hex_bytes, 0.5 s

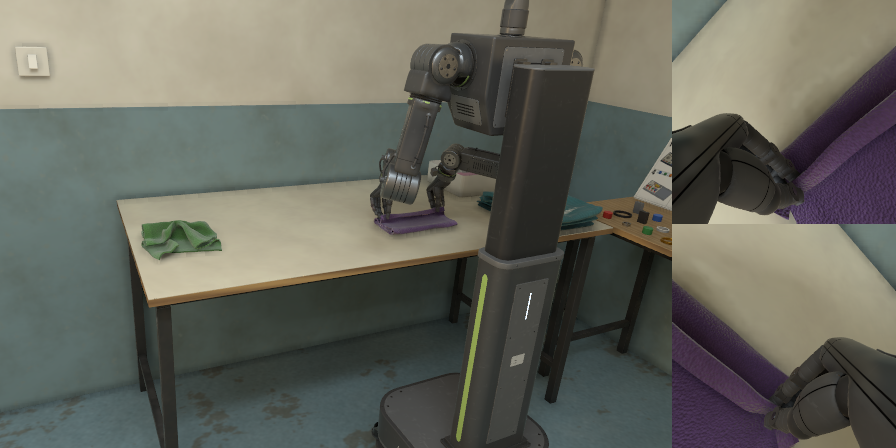R 380 616 1826, 13 96 -25, -43 28 86, 1, tips 12 30 106, 16 44 106, 3 44 106, -11 39 102, -23 40 92. L 201 617 1731, 12 96 -25, 42 -28 -86, 1, tips 12 -30 106, 17 -43 106, 3 -45 106, -10 -38 103, -23 -40 92. Base. Camera 658, 2 36 93, 100 -6 0

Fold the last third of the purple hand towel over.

7FD7F77FB800800800FFF7FC7EF80C80481080B80681580980080E8078008008007FF804808800800800FFF7FF81180C8007EF8098008008008008008007F97F3800800800800
